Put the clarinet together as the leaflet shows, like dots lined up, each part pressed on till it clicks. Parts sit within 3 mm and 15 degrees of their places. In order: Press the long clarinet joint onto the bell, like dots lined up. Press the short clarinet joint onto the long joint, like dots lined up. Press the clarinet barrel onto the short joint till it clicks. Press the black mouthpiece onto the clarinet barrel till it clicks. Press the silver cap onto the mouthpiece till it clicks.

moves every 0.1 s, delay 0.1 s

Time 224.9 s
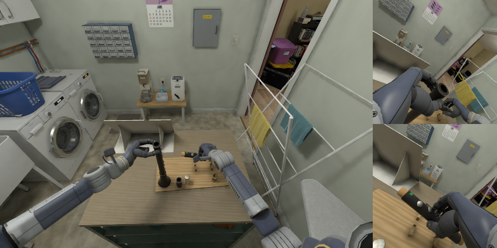C542 R523667371476595519492479597021t518529624i521566626m503565625r488563621l472561608e571631265 L470625350593525525526500404023t516474624i523437625m506436625r490457556l478458551e387599248 E495542

R486450493497496516500t503550469l501499500 Lt501483495
R487450494496497516500e510493513 Lm499508497
R487451494496497516500e511492515
R487451494496496516500 Lt501480495i499510497m499510496
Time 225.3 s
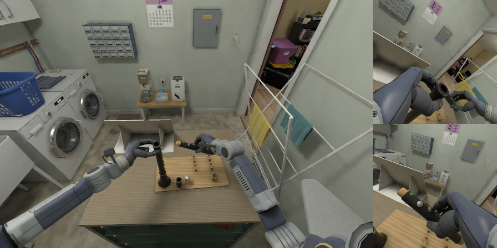C542 R516645368453588512491482598021t518529624i521566626m503565625r488563621l473561609e574629268 L470626350593525525526500404023t516475624i523437625m507436625r490457556l478458551e387599248 E495542

R487451493497496516500 Lt501478494i499511497m499511496
R486451493497496516500 Lt501477493i499511496
R485452493496496517500
R484453492496496517500 Lt501479494
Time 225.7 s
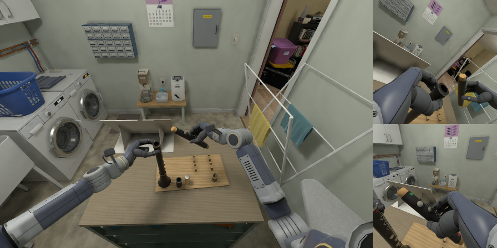C542 R509624365434575505490485598021t518529624i521566626m503565625r488563621l473560609e577625274 L470625350593525525526500404023t516474624i524437625m506436625r490457556l478458551e387599248 E495542

R482455491496497517500t502550470m501485493
R480456491496496518500e499493512
R479460491496496518500e498494511
R478464490496496518500e494497508 Li498510497m500510496
